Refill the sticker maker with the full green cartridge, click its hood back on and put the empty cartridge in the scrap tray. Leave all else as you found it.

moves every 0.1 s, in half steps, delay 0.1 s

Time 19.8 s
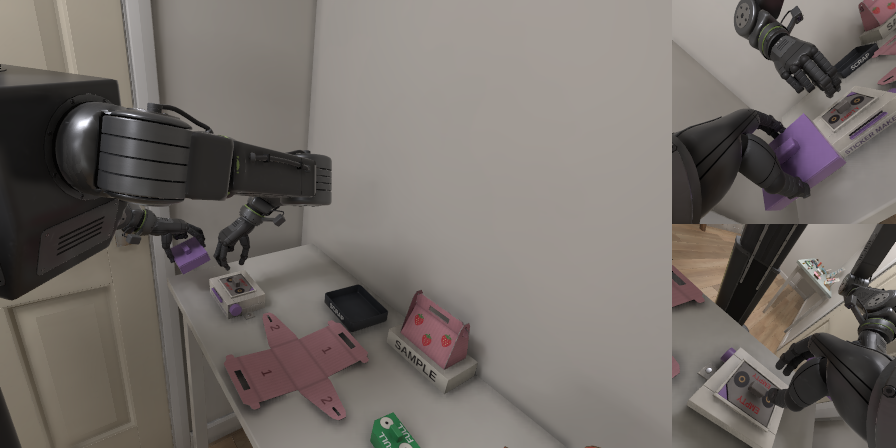C524 R447630466500600499419499441025t512520604i520558605m505558605r492534555l482533550e491556421 L414630476528594520424535445069t513501605i520420605m505419605r491464547l481465543e325603410

hold
hold
R501516496e492504503
R503534494e485506507
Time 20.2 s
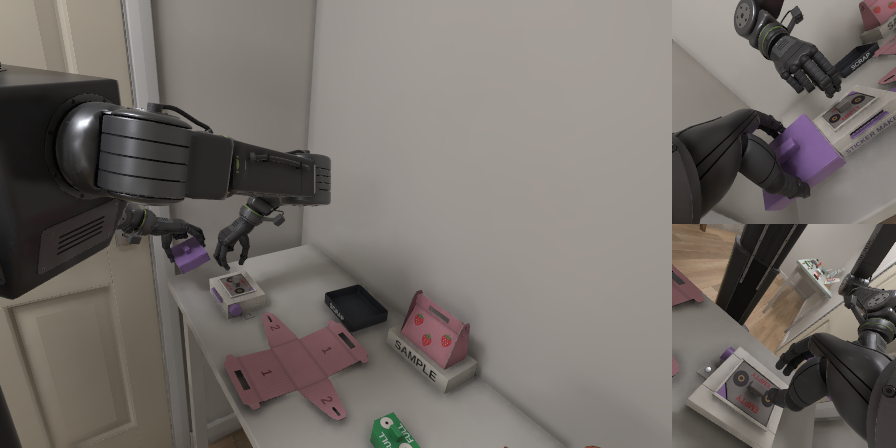C524 R447630466500600499419499441025t512520604i520558605m505558605r492534555l482533550e491556421 L414630476528594520424535445069t513501605i520420605m505419605r491464547l481465543e325603410

R504546496501500499500
R504548496t500502500i500497500m500497500
R503542494t500504500i500495500m500495500
R501534496i500495500m500495500
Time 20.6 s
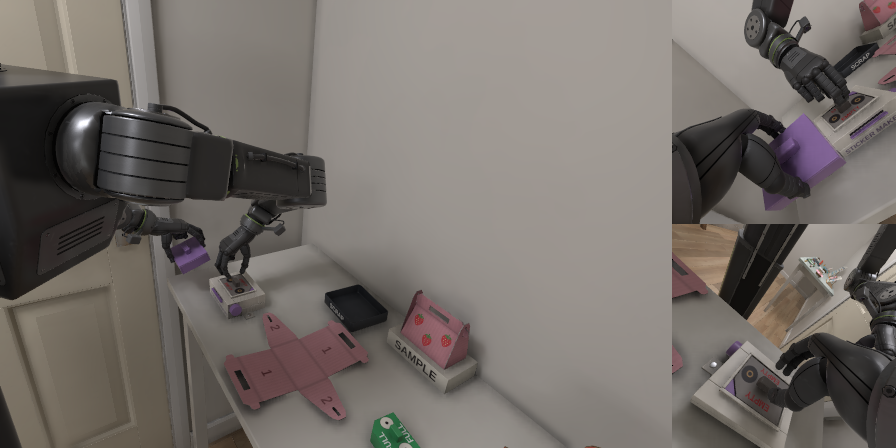C524 R448636466500600500419500441025t512520604i520558605m505558605r492534555l482533550e489559422 L414630476528594520424535445069t513501605i520420605m505419605r491464547l481465543e325603410

R500522497t500504500i500495500m500495500
Ri500495500m500495500
Rt500503500i500495500m500495500
Rt500503501i500495500m500495500
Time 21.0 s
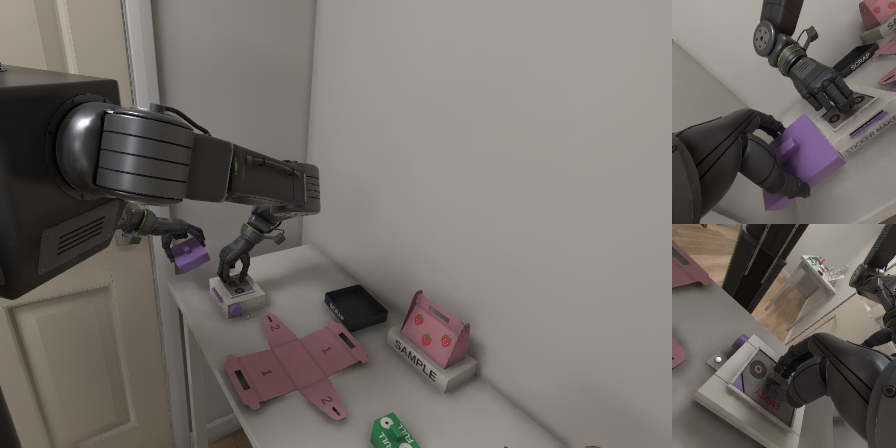C524 R448643465500600500419500441013t513525604i520551605m505551605r492534555l482533550e486562422 L414630476528594520424535445069t513501605i520420605m505419605r491464547l481465543e325603410

Rt500503500i500495500m500495500
Rt500501500i500498500m500499500
Rt501507498i499497499m500497498r500500499l500500499
R500492497t501513496i498495498m500495497r500500497l501500498
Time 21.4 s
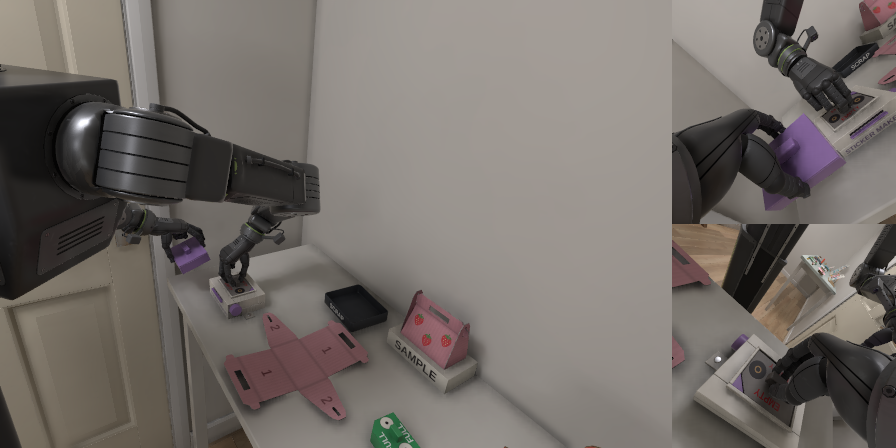C524 R448643465500600500419500441009t512526605i521548606m505548606r492534555l482533550e487562422 L414630476528594520424535445069t513501605i520420605m505419605r491464547l481465543e325603410

R500478497t502516495i498493497m499493496
R500458497l501501498
R499438496t502515495i499491497m499492497r500500498l501500498e524460501
R504432496503512497500r500500498
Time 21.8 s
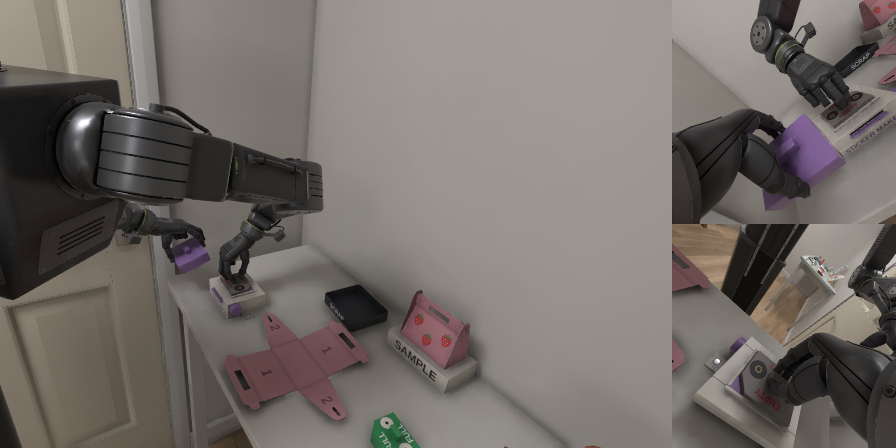C524 R448639465500600500419500441007t513527604i520547606m505547605r492534553l482533548e488560421 L414630476528594520424535445069t513501605i520420605m505419605r491464547l481465543e325603410

R515436495504534493500r500500498l500500498
R530450492507556487500
R539466491507572484500t501516495i498492497r500500498l500500498
R545480491504582484500e561462451
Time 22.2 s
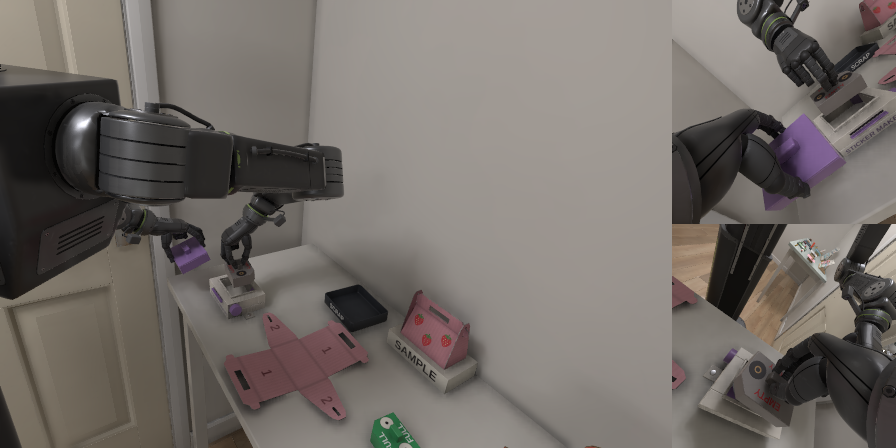C524 R450628465505600502410506457007t513527605i521547606m505547606r492533551l482533546e498551418 L414630476528594520424535445069t513501605i520420605m505419605r491464547l481465543e325603410

R547490492501586487500e550462457
R545494493500586489500r500501498l500501499e542464460
R547498495498586493500e535468464
R547498495497588494500
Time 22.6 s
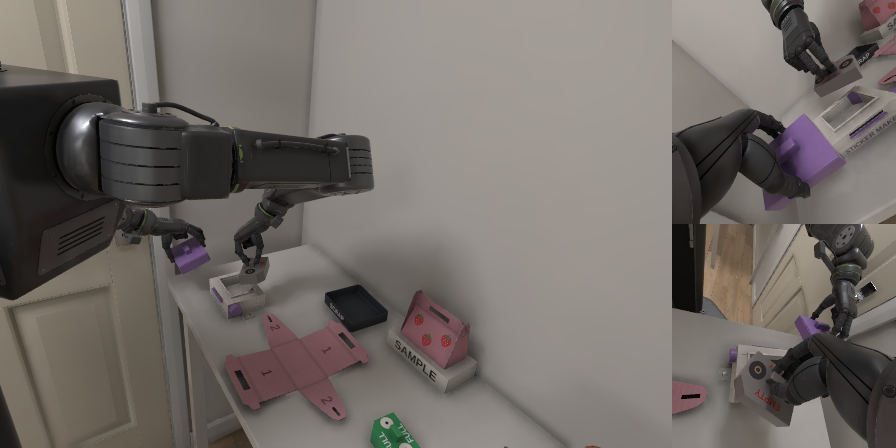C524 R459626464515599498401515508007t512527605i521547606m505547606r492533549l482533544e508544409 L414630476528594520424535445069t513501605i520420605m505419605r491464547l481465543e325603410

R548498493499588496500
R548498493499588496500
R549498492499588499500e522484468
R548498493501588501500r500501499l500501499e523498461
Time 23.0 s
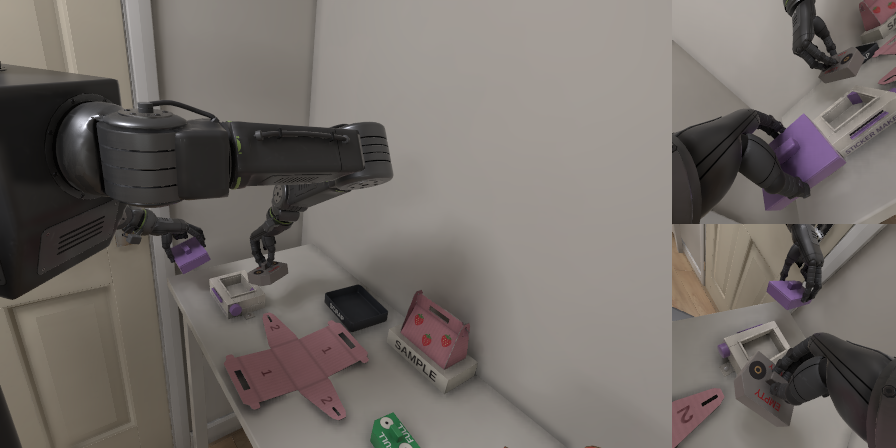C524 R467626463516598490417519553007t512527605i521547606m505547606r492534548l482534544e514538403 L414630476528594520424535445069t513501605i520420605m505419605r491464547l481465543e325603410

R549498492504588501500e523506459
R549498492506588503500
R549498492507588501500
R549500492508588500500
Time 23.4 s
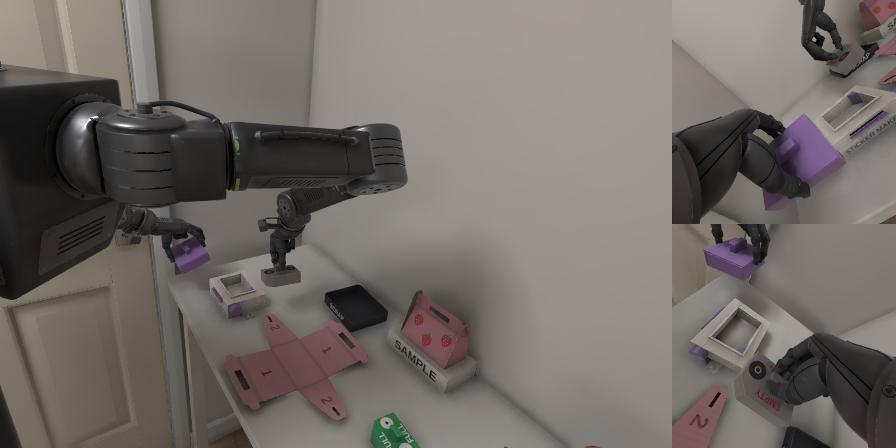C524 R476626462508598484457518589007t512527605i521547606m505547606r492535547l482535543e518538395 L414630476528594520424535445069t513501605i520420605m505419605r491464547l481465543e325603410

R549502492511586500500 Lt502459494i498523500
R548520491516584498500
R545548491518582495500e494548494
R538566492517574494500e486554509
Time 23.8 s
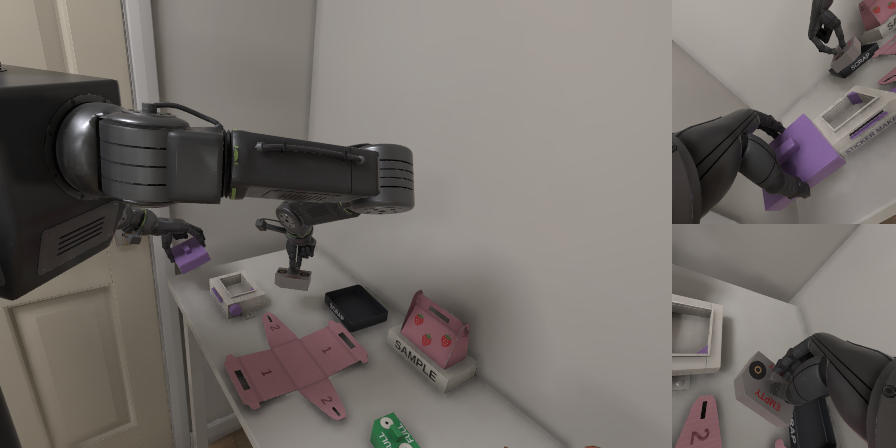C524 R487627461498599489516511598007t512527605i521547606m505547606r492535547l482535543e521543388 L414630476528594520424534445069t513501604i519420605m505419605r491464547l481465543e325603410

R528568494515560493500e482552516
R518552495511542494500e485540513
R507528496
R501510496
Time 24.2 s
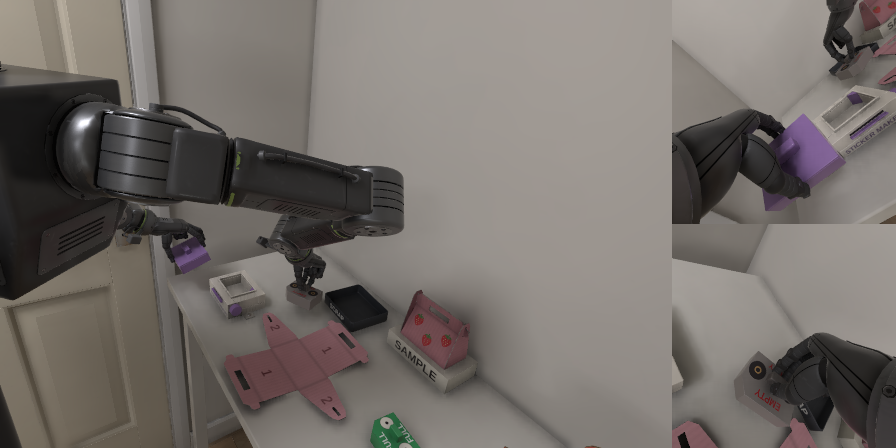C524 R493639460499600499553501585007t512527605i521547606m505547606r492535547l482535543e518552389 L414630476528594520424534445069t513501604i519420605m505419605r491464547l481465543e325603410

hold
hold
hold
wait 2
R497498500
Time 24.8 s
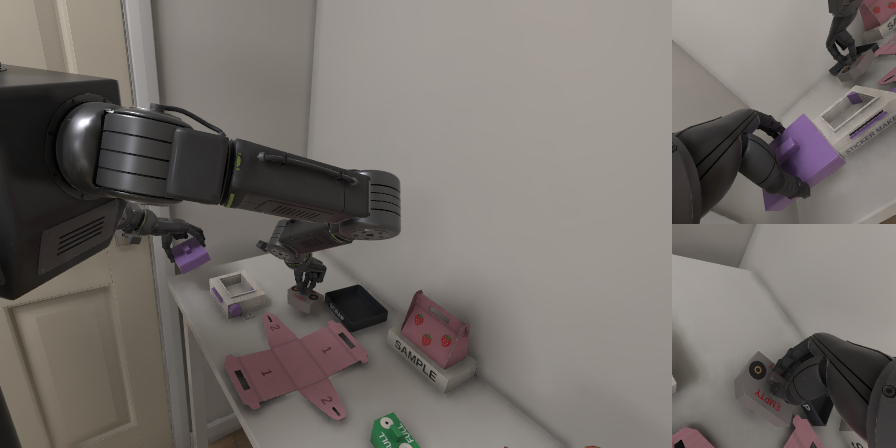C524 R493640460500600500556500583007t512527605i521547606m505547606r492535547l482535543e518553390 L414630476528594520424534445069t513501604i519420605m505419605r491464547l481465543e325603410

hold
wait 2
R499514499500502500500
R499532499501504501500t502512496i498493497m500494497r499501500
R499540499501504501500t501504499i499498499m500498499r500501500
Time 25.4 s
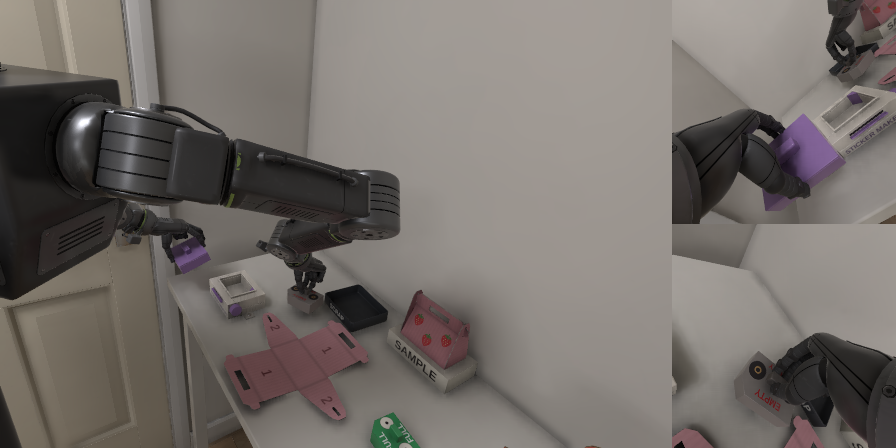C524 R493641460500600500556500583007t512527605i521547606m505547606r492535547l482535543e518554390 L414630476528594520424534445069t513501604i519420605m505419605r491464547l481465543e325603410

R499534499t500499500i500501500m500501500r500499500
R500520497t500499500i500502500m500502500r500499500
R500508497t500499500i500502500m500502500
Rt500498500i500502500m500502500
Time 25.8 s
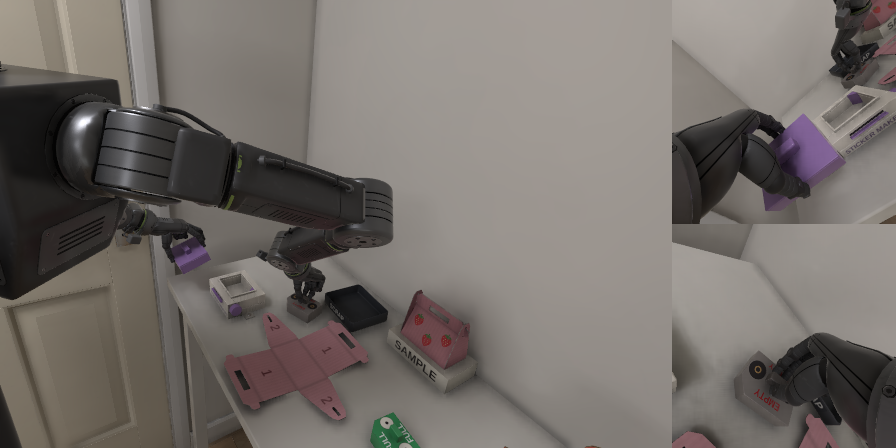C524 R493647460499600500558500582010t512526605i520548606m505548606r492535547l482535543e516558391 L414630476528594520424534445069t513501604i519420605m505419605r491464547l481465543e325603410

Rt500495500i500507500m500507500r500500501l500500501
Rt500493500i500510500m500509500
Rt500496500i500508500r500499505l500498504
Rr500499504l500499503
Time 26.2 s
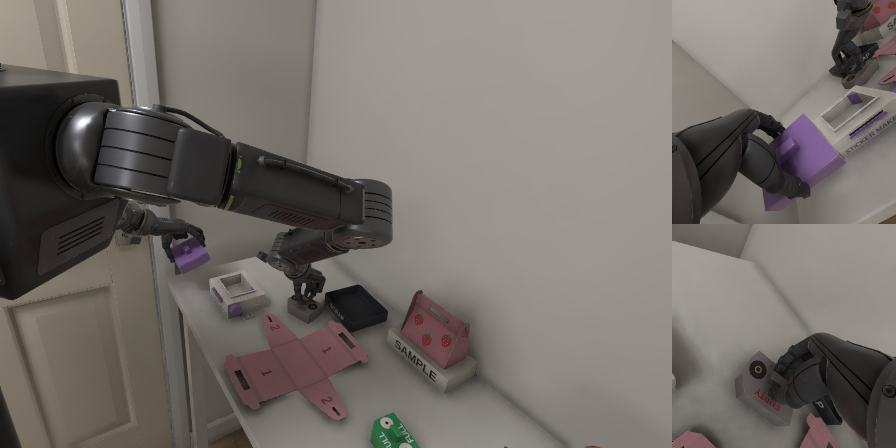C524 R493648460499600500558500582018t512522605i520553606m505553606r492535548l482535543e516558391 L414630476528594520424535445069t513501604i519420605m505419605r491464547l481465543e325603410

Rl501499505 Lt501460494i500523500
R497492497r500501503
R499470499r500501503l501499502
R503450491500502500500l500500501
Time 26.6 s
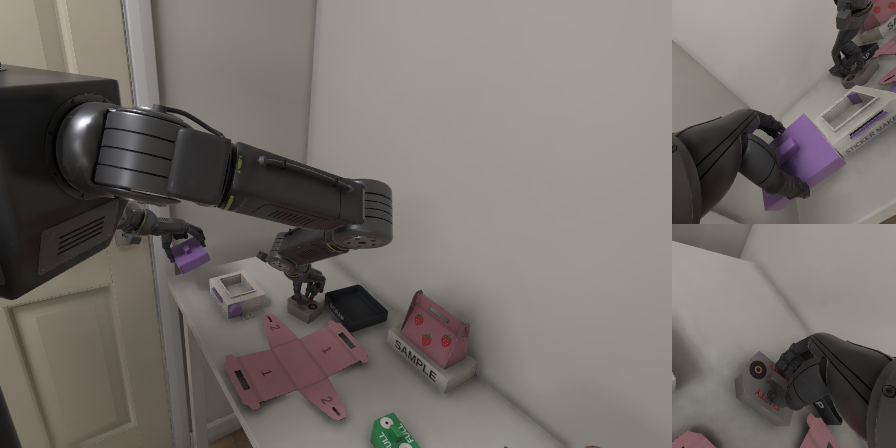C524 R493648460499600500558500582027t512519605i520559606m505559606r492534552l482533548e516558391 L414630476528594520424534445069t513501604i520420605m505419605r491464547l481465543e325603410

R514444471500504500500l500500501e522464474
R526454447500508500500r500499501l500500501
R539472419500510500500t500501500
R549488400500514500500
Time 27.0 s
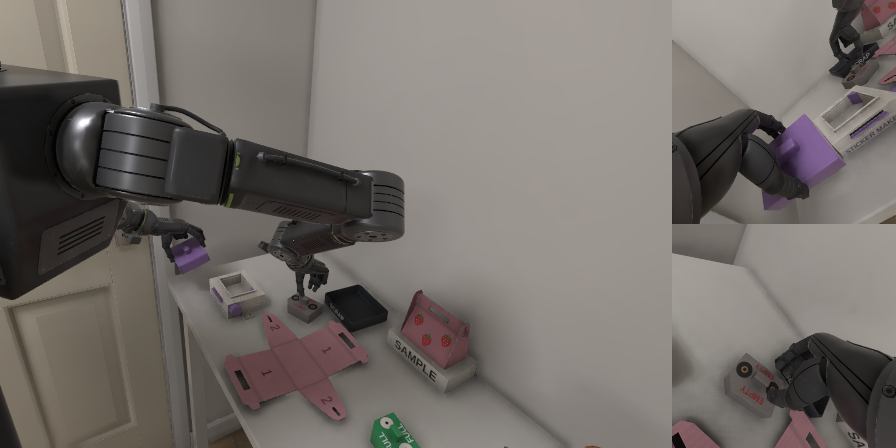C524 R496639456499600500560500580027t512519605i520559606m505559606r492534555l482533550e520552386 L414630476528594520424535445069t512501604i520420605m506419605r491464547l481465543e325603410

R556496390500514500500
R559498387499514499500 Lt504459495
R556498387497516500500
R556498387497516500500
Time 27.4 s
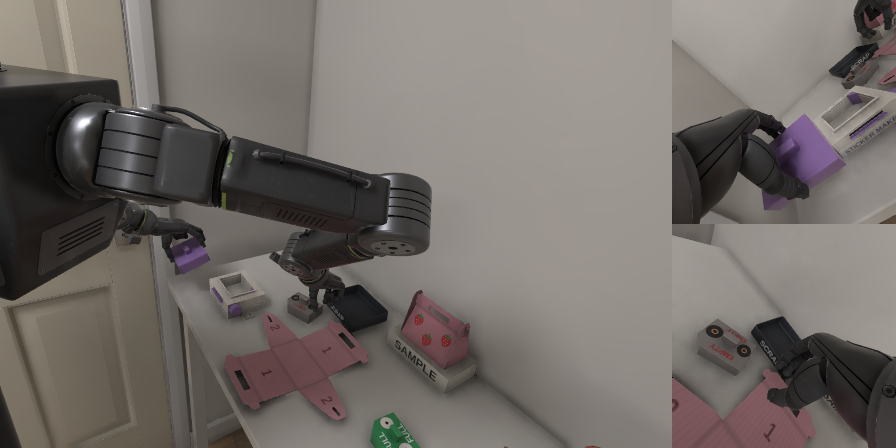C524 R506637437500600501566500575026t512520605i520559606m505559606r492534555l482533550e525548369 L414630476528594520424535445069t512501604i520420605m506419605r491464547l481465543e325603410

R556498387500516500500
R557496389500514500500
R556496387500514500500
R556498387499514499500
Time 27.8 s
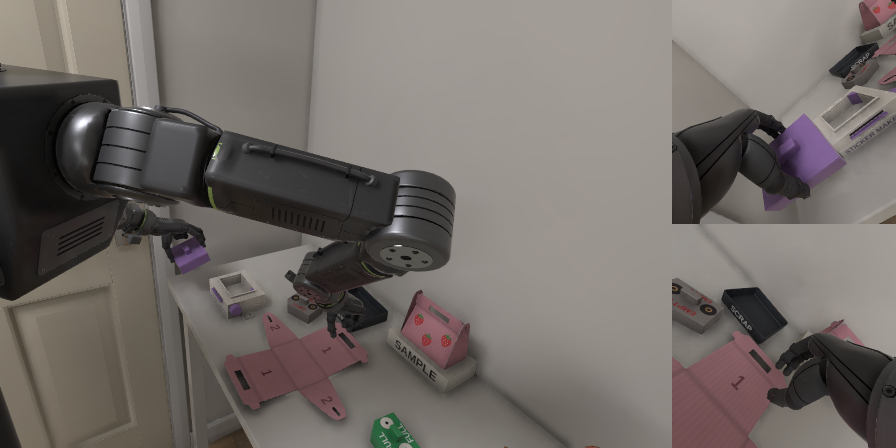C524 R517637417499600500573500568026t512520605i520559606m505559606r492534555l482533550e526542351 L414630476528594520424534445069t513501604i520420605m506420605r491464547l481465543e325603410

R554498389499516499500
R556498390499516499500e480462428 Le500500500
R557496389500516500500
R554496389500514500500
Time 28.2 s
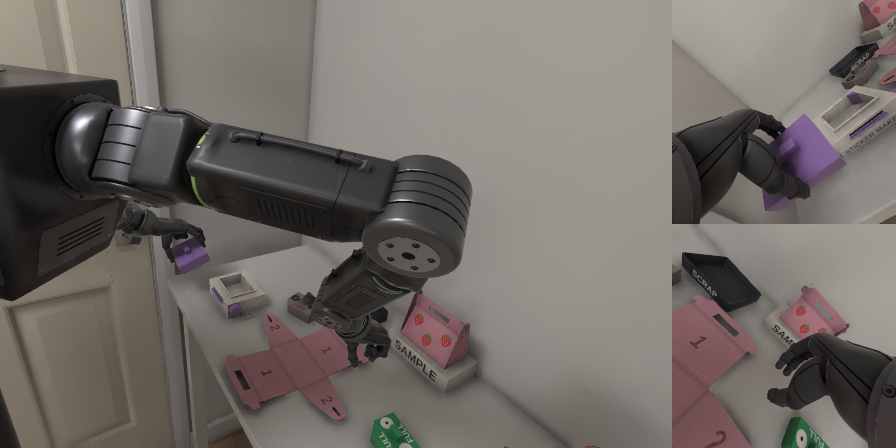C524 R527637396500600500579500561026t512520605i520559606m505559606r492534555l482533550e523534337 L414630476528594520424534445069t513502604i520420605m506420605r491464547l481465543e325603410

R554496389500514500500
R550498396499514499500
R542498413499512499500
R530498437499508499500
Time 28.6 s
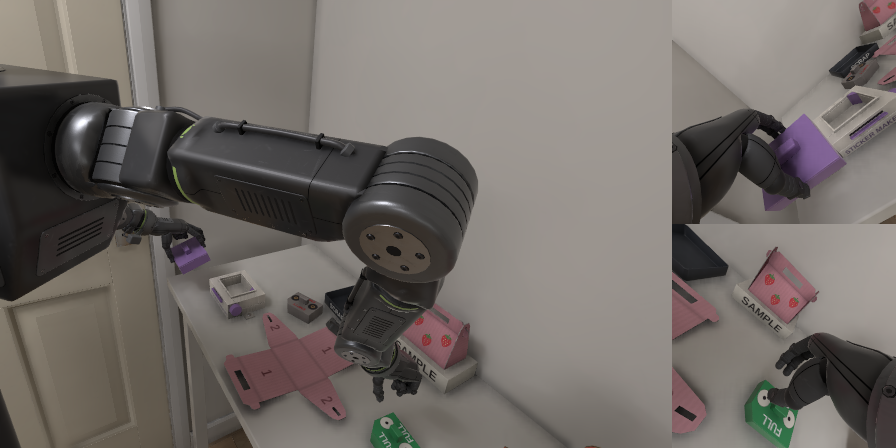C524 R538636377500600500585500553026t512520605i520559606m505559606r492534555l482533550e518528326 L414630476528594520424535445069t513502604i520420605m506420605r491464547l481465543e325603410

R515498464
R505498486500502500500
hold
R497498500 Lt504459495i498523500
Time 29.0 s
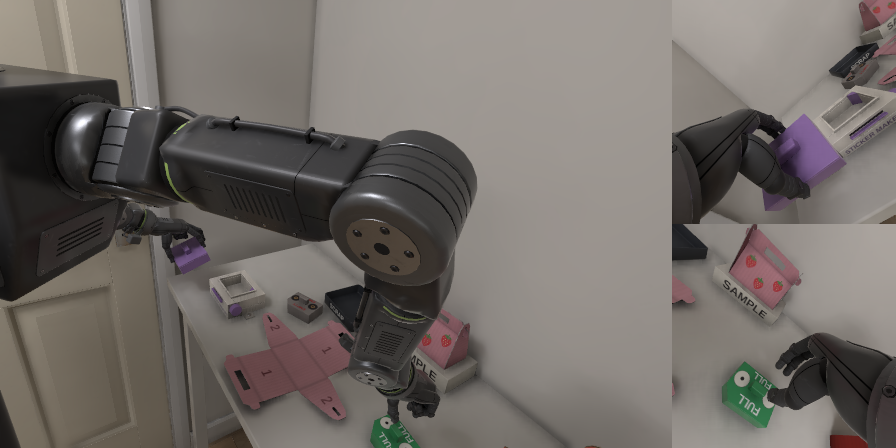C524 R542636368500600500586500550026t512520605i520559606m505559606r492534555l482533550e516526322 L414630476528594520424534445069t513502604i520420605m506420605r491464547l481465543e325603410

hold
hold
R496514501
R494530503501502499500
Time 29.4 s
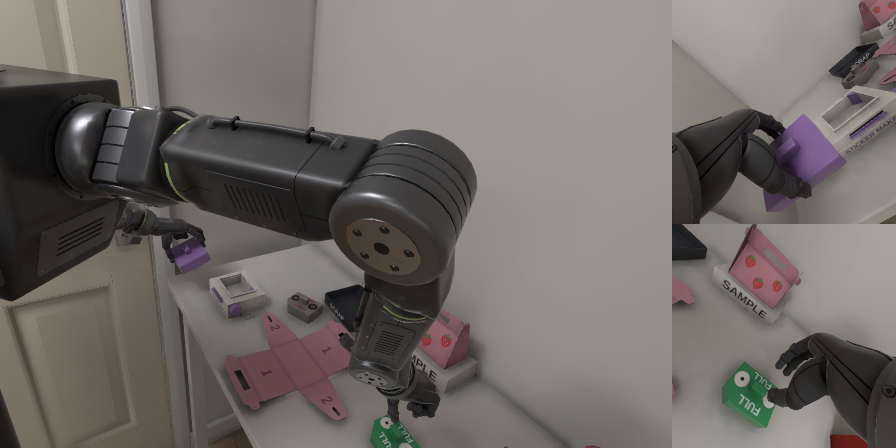C524 R542636369500600500587500550026t512520605i520559606m505559606r492534555l482533550e516526322 L414630476528594520424534445069t514502604i520420605m505420605r491464547l481465543e325603410

R493542504
R493542502t500504500i500495500m501496500e522528543
R493538502499500499500t500506500i500493500m501493500e524522548
R494532500m500493499
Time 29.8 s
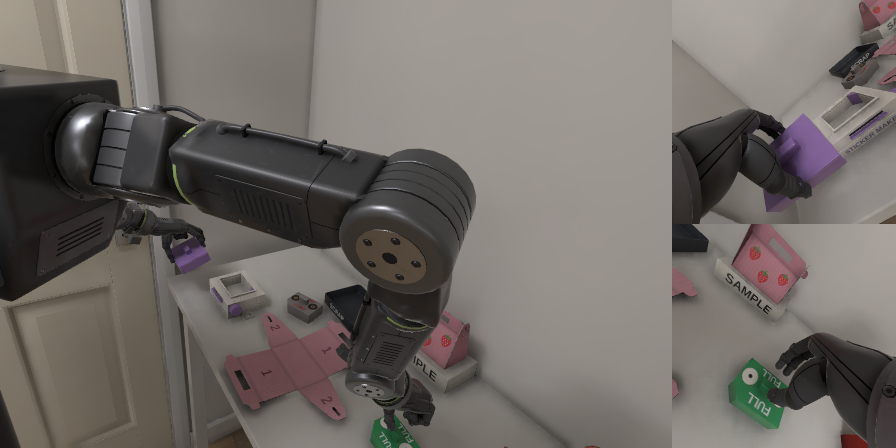C524 R541643369500600501587500549024t512521605i520558606m505558606r492534555l482533550e519531327 L414630476528594520424534445069t515502604i520420605m505420605r491464547l481465543e325603410

R496520499t500506499i499493499m500493499 Lt501459495i499522500
Rt500506500i500493500m500494500
Rt500505500i500494500m500495500
Rt500502499i500499499m500499499
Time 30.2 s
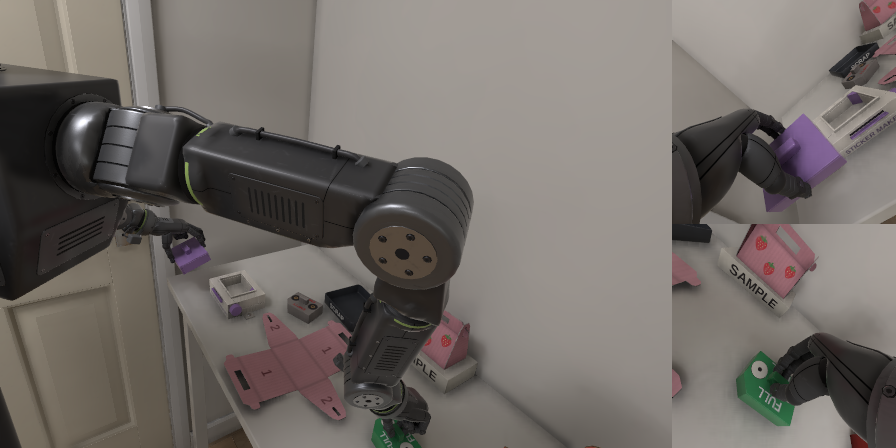C524 R541647369500600500587500549010t512527605i520550606m505550606r492534555l482533550e521534333 L414630476528594520424534445069t514502604i520420605m505420605r491464547l481465543e325603410

R499500499t501508497i499497498m499497498r500500499l500500499
R499496499t502514494i498495497m499495496r500500497l500500498
R496476501t502515495i498493498m499493497l501500498
R490456507500492500500i498492497l501500498 Lt500459495
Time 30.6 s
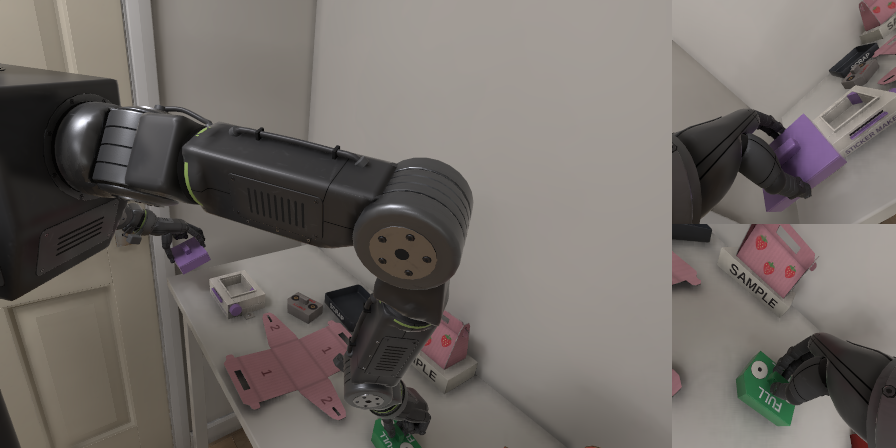C524 R541647369500600500587500549008t513529604i520549605m505549605r492534554l482533549e521534333 L414630476528594520424534445069t514502604i520420605m505420605r491464547l481465543e325603410

R468454530496470501500m500493497r500500498l501500498
R445466555490446502500r500500498l500500498
R425476575486430503500r500500498l500500498
R420482584486422503500
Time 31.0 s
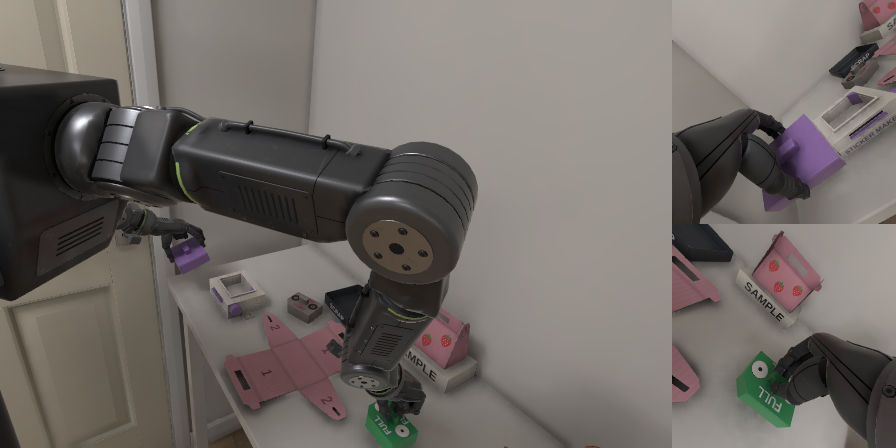C524 R536641374500600497578502563007t513529604i519549605m505549605r492534551l483533547e520529328 L414629476528594520424535445069t512502604i520420605m505420605r491464547l481465543e325603410

R417484587486420503500t501514495r500500498l500500498
R415484585486418503500
R413482585489418500500
R413482585491418497500r500501499l500501499
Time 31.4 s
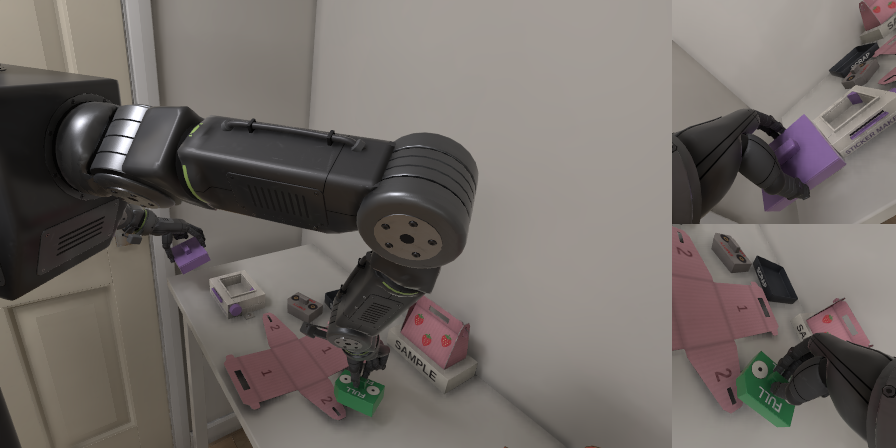C524 R524638387502599488545509589007t512529604i519549605m505548605r492533550l482533545e522529334 L415630476528594520424534445069t512502604i520420605m505420605r491464547l481465543e325603410

R413484585491418495500
R414484584493418493500
R413484582493418493500
R414482581494418494500r499501499l500501499
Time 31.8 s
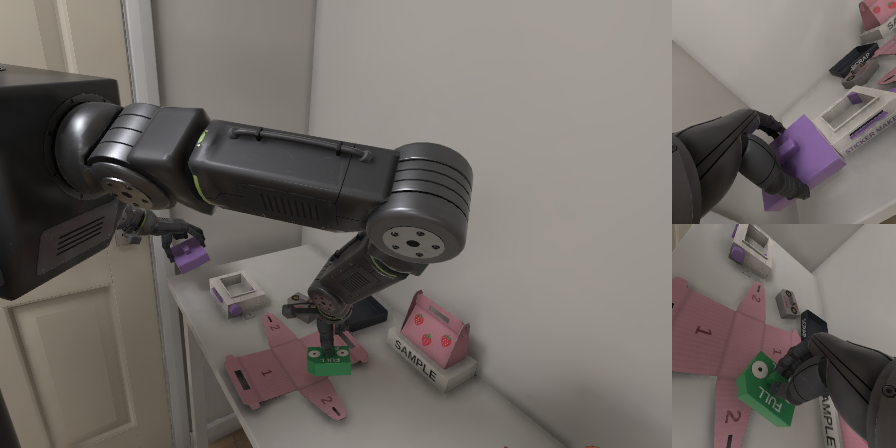C524 R507635405513598485489516598007t512529604i519549605m505549605r492534548l482534544e524533342 L414630476528594520424534445069t512502604i520420605m505420605r491464547l481465543e325603410

R414482581497416494500
R414482581499416496500
R415484579499416496500 Lt503459495
R415484579501418496500
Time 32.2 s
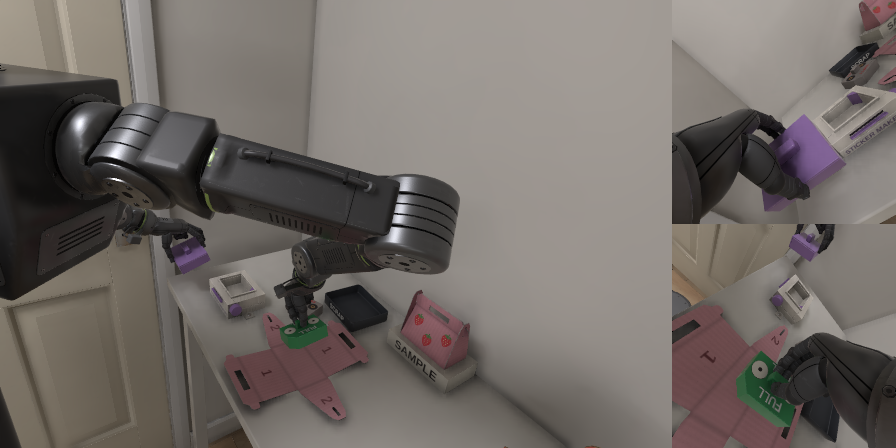C524 R491632420523597491442520579007t512529604i519549605m505549605r491535547l482535543e525544352 L414630476528594520424534445069t512502604i520420605m505420605r491464547l481465543e325603410

R415482579501418496500e488552596
R415482579501418499500
R418482579500418500500
R420482578499418504500
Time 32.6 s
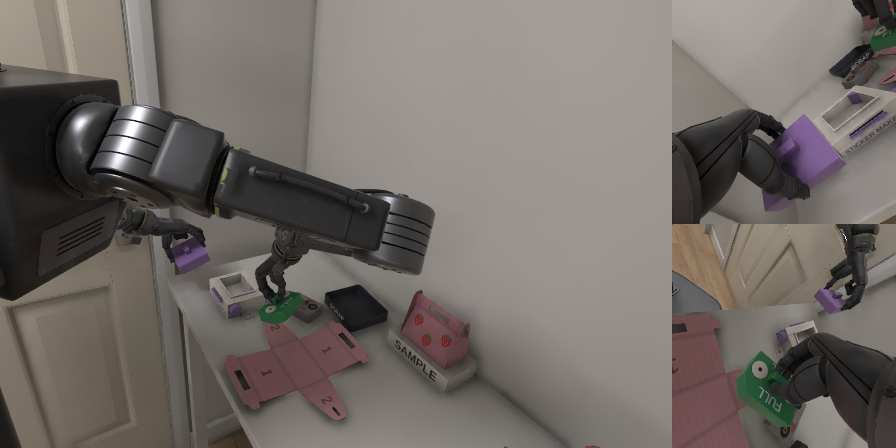C524 R478630434526597502414522546007t512529604i519549605m505549605r491535547l482535543e523554369 L414630476528594520424534445069t512502604i520420605m505420605r491464547l481465543e325603410

R421482577497418506500
R422482578497420509500
R422484578497420509500
R424486576496422507500e422508625
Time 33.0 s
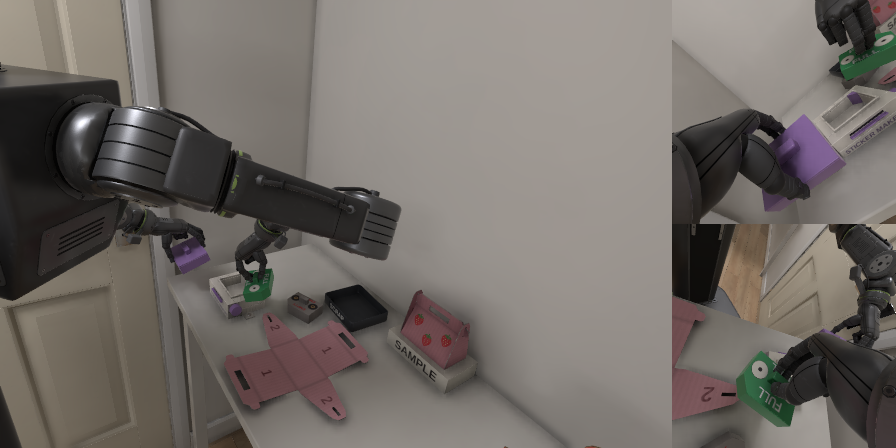C524 R462627451518597514402519490007t512529604i519549605m505549605r491535547l482535543e515561390 L414630476528594520424534445069t512502604i520420605m505420605r491464547l481465543e325603410

R433494566497430506500e422490616
R446506553499444504500e428478598
R467522532500466503500e449486562
R486534512e468490539
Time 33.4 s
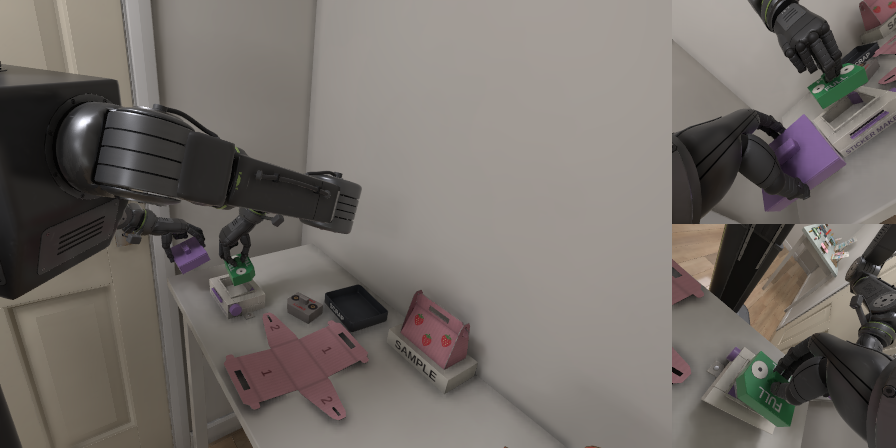C524 R450626462507598516414514452007t512529604i519549605m505549605r491535547l482535543e502560410 L414630476528594520424534445069t512502604i520420605m505420605r491464547l481465543e325603410

R497528500500496500500e485498516
hold
hold
Lt504459495
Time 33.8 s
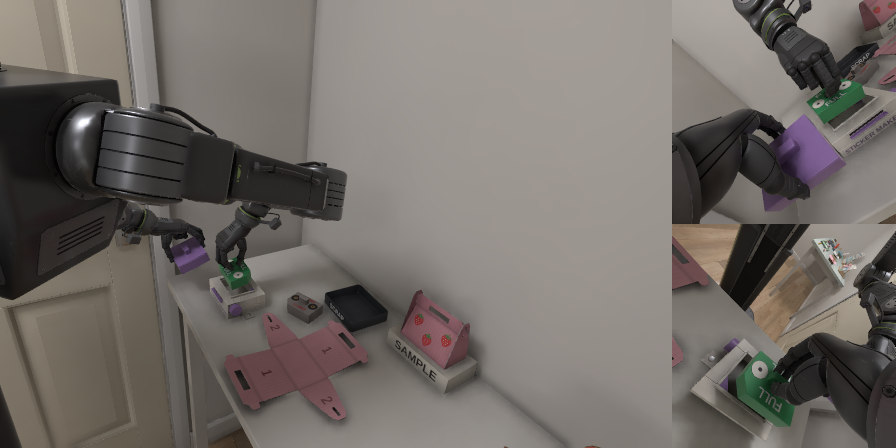C524 R447631465504599516419513442007t512529604i519549605m505549605r491535547l482535543e498559415 L414630476528594520424535445069t512502604i520420605m505420605r491464547l481465543e325603410

hold
R500500497
R504504496500498500500
R506508494
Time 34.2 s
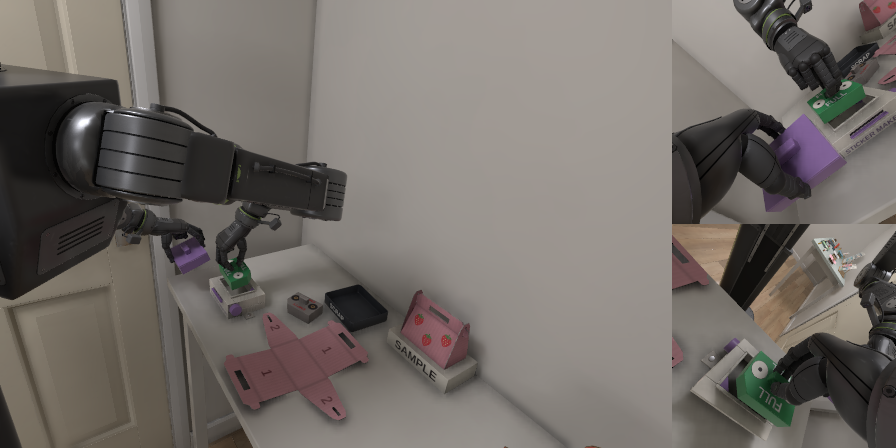C524 R447631465504599516419513443007t512529604i519549605m505549605r491535547l482535543e498559415 L414630476528594520424535445069t514502604i520420605m505420605r491464547l481465543e325603410

R504512496500498500500
R501512496
R498510493
R496506487
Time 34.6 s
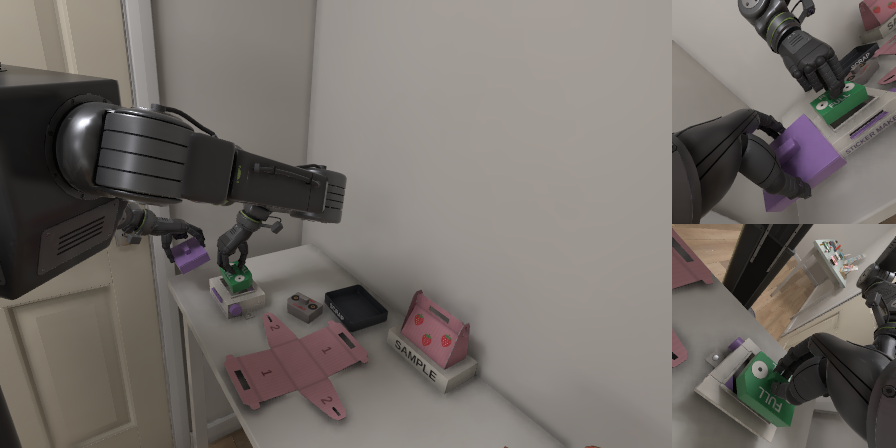C524 R448633465504599516420513442007t512529604i519549605m505549605r491535547l482535543e497561414 L414630476528594520424535445069t514502604i520420605m505420606r491464547l481465543e325603410

R495504485
R497504486
R500506492496500501500
R501510499493500502500
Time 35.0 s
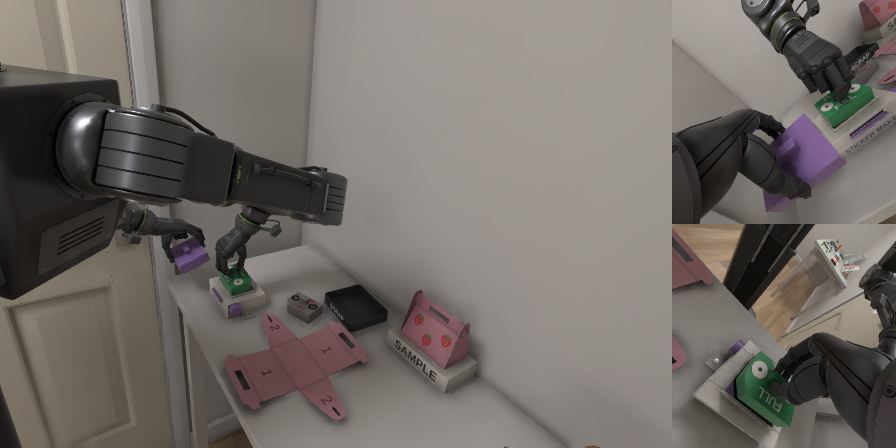C524 R448635463504599516420513442007t512529604i519549605m505549605r491535547l482535543e498561413 L414630476528594520424535445069t514502604i520420605m505420606r491464547l481465543e325603410

R501512504489500503500 Lt501459495
R502514507487500504500
hold
R500504500496500501500
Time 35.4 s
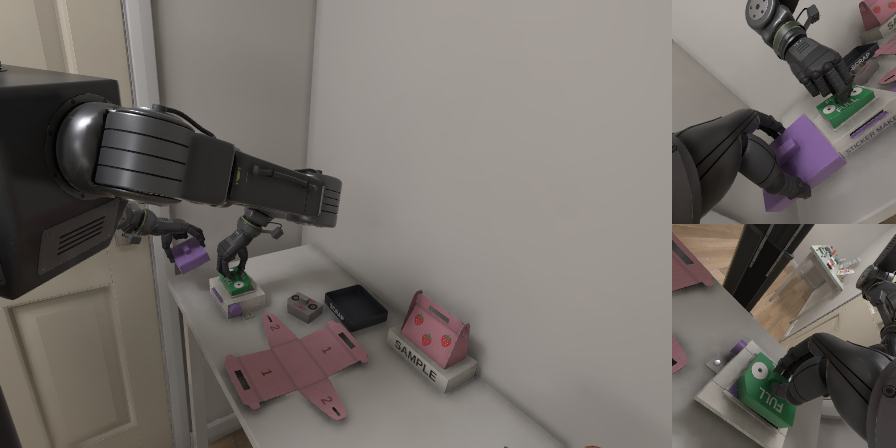C524 R448637464502599510420508441007t512529604i519548605m505548605r491535547l482535543e495563415 L414630476528594520424534445069t513502604i520420605m505420606r491464547l481465543e325603410

hold
R500498497
hold
R500500497499500499500
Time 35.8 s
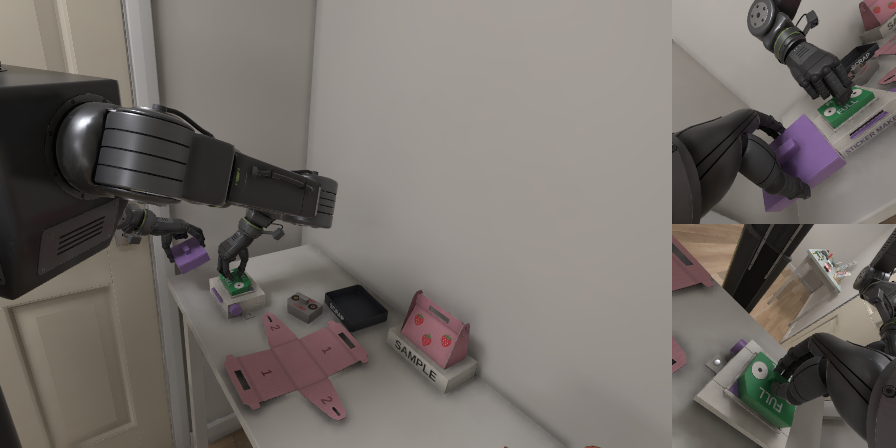C524 R448638464501600508420506441007t512529604i519548605m505548605r491535547l482535543e494564416 L414630476528594520424535445069t513502604i520420605m505420605r491464547l481465543e325603410

R501506501494500500500
R503514506489500503500e469504520
R502518507487500504500e462504525
R502518507490502504500t500511497i500495499m500495498r500501500e465502525
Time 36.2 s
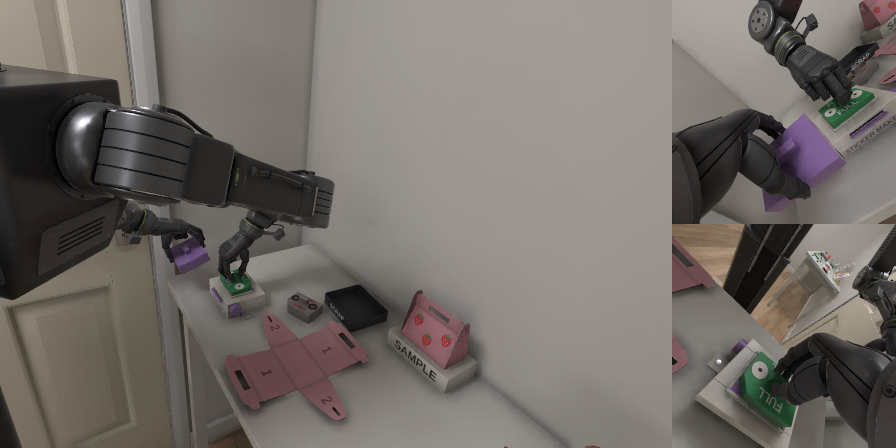C524 R448639464501600505420504441007t512529604i519549605m505548605r491535547l482535543e492564417 L414630476528594520424535445069t513502604i520420605m505420605r491464547l481465543e325603410

R500516503493500502500t500504499i500498499m500498499
R500512500497500500500t500499500i500501500m500501500r500499500
Rt500499500m500501500r500499500
Rt500498500i499502500m500502500
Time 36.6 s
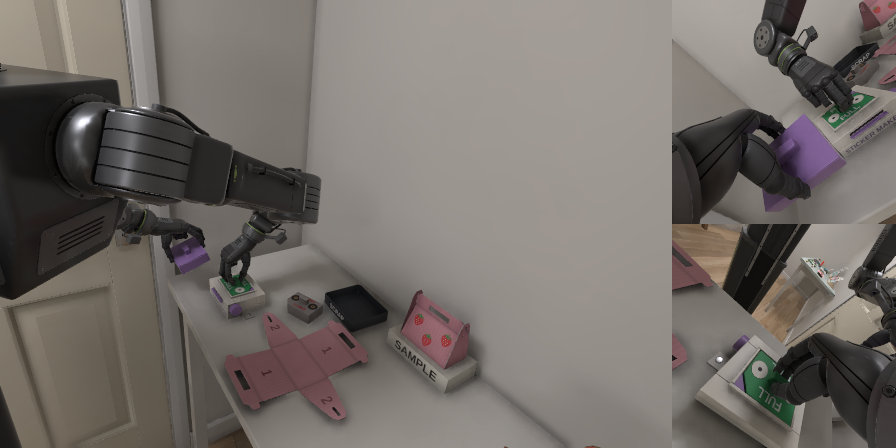C524 R448642465499600499419499441008t512528604i520549605m505549605r491536547l482535543e487565420 L414630476528594520424535445069t513502604i520420605m505420605r491464547l481465543e325603410

Rt500498500i499502500m500502500
Rt500494500i500506500m500506500r500500501l500500501
Rt500494500i501507500m500507500l501498502
R499498499r500499505l500498504
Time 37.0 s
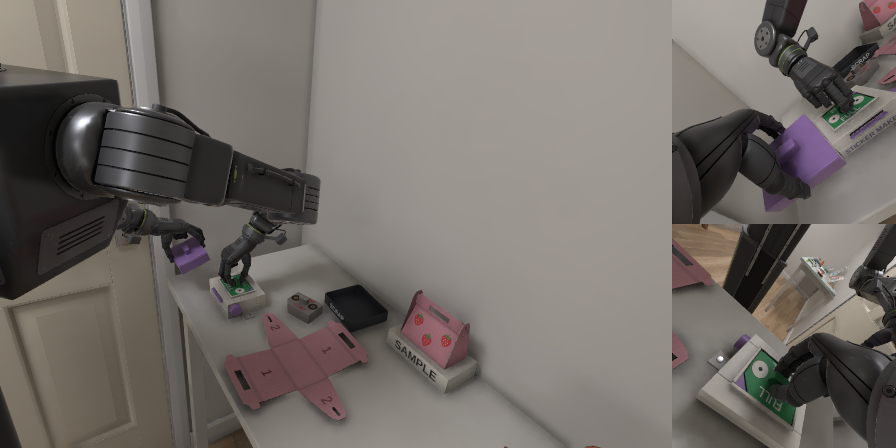C524 R449643465499600499419499441013t512526604i519552605m505552605r491535547l482535543e487565420 L414630476528594520424535445069t513502604i520420605m505420605r491464547l481465543e325603410

Rt501498500r500499504l500499503
hold
R500480497r500500502l501500501e507482504
R500458497l501500501e520462502
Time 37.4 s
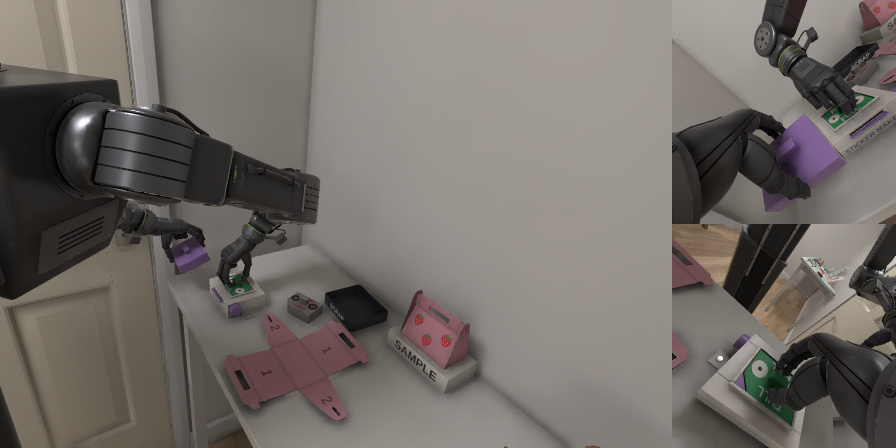C524 R448643466499600499419499441025t512521604i520558605m505558605r492534552l482533546e486565420 L414630476528594520424535445069t513502604i520420605m505420605r491464547l481465543e325603410

R506446497501512499500r500500502l500500501e535454498
R515450495503528494500r500500502l500500501
R525468494503548489500l500500501
R535484492503564486500r500500502l500500501
